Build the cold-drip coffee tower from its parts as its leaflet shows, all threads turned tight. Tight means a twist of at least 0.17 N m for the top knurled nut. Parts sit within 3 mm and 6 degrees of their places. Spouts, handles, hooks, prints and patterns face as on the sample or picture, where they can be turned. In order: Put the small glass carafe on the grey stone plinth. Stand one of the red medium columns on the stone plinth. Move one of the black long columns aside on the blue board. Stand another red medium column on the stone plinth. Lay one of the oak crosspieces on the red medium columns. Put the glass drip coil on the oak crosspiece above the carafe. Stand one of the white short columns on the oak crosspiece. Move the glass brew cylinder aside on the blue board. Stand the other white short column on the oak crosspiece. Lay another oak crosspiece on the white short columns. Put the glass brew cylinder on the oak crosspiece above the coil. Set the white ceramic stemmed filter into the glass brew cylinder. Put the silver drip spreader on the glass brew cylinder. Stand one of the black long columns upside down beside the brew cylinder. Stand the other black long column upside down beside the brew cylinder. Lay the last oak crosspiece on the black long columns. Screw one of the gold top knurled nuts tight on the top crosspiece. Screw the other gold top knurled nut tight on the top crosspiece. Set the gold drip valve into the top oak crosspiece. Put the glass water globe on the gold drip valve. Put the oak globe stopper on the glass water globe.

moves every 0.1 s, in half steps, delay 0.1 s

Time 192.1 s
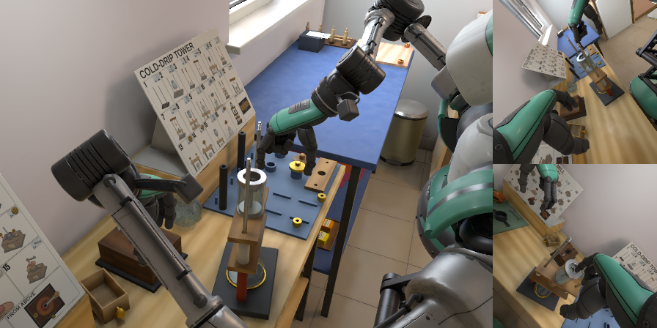C534 R526620426500600501401500517049t515503625i515590626m507544574r490540564l478540559e586566500 L473621376499600500480500402065t515494624i524414625m506413626r490460566l479461560e523611309

hold
Rt500502500i500499500l500499501
R496492505t500507500i500493500
R488482510t500511500i500490500
R476464522t500511500i500490500
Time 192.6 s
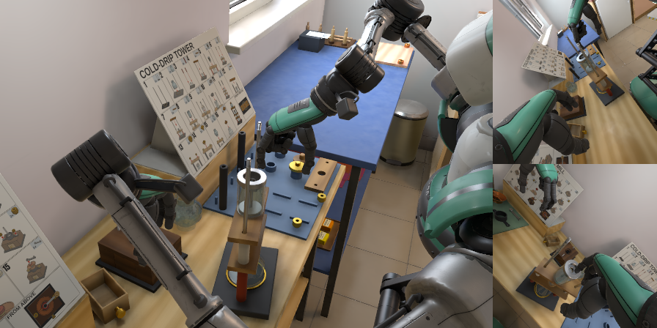C534 R525619427501600501401500517042t515508625i515585626m507544574r490540566l479539560e586566500 L473621376499600500480500402065t515494624i524414625m506413626r490460566l479461560e523611309

R466448533498502501500t500510500i500489500
R460438546497506502500t500509500i500495500
R460440560495510503500t500502500i500495500e527494516
R467452575491516508500t500503500
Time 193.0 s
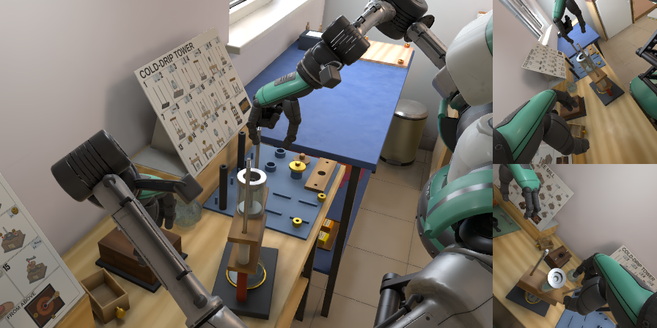C534 R517607436500600499402500520024t515520625i515574626m507544574r490540566l479539560e590565503 L473621376499600500480500402065t515494624i524414625m506413626r490460566l479461560e523611309

R475466584487524510500t500502499i500494499l500500499
R480488588484528512500t501508498i501491498m500500498r500500498l500500498
R481510587482530513500t500501500i500500499m499500501r499500500l501500500
R480538581482532513500i500503501r500500501
